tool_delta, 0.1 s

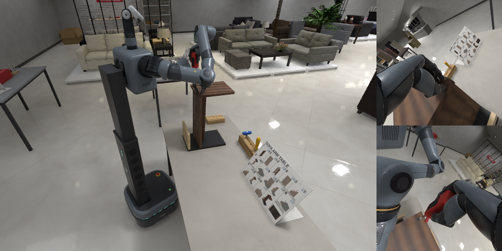R 43 387 1421, -2 100 0, -72 -1 70, 35, tips 17 21 123, 26 73 124, 6 73 124, -14 66 121. L 72 561 1265, 11 99 -4, -94 12 31, 10, tips 17 -33 123, 25 -60 124, 6 -60 125, -14 -61 120. Base. Camera 1799, -1 56 83, 100 1 0

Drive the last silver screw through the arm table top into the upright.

R501500502500500500485t509546480i497470490m499482494r500500500 L500500504500500500501t500500500i500501500m500500500r501500500 B500500500
